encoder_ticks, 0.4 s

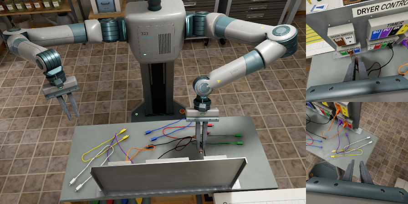R joints 118 73 -101 122 97 -84 29, 527 -384 226, 29 10 -95, 34 -94 0, 22. L joints 111 36 -117 120 61 -64 90, 664 151 136, 57 -4 -82, -7 -100 0, 11. Torso joints 687. Base. Camera 1130 -25 1002, -64 -1 -77, 4 100 -5
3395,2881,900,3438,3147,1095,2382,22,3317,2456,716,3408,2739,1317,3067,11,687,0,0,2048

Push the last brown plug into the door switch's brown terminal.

3394,2880,900,3436,3147,1096,2381,22,3353,2493,716,3329,2818,1332,2969,0,687,0,0,2048
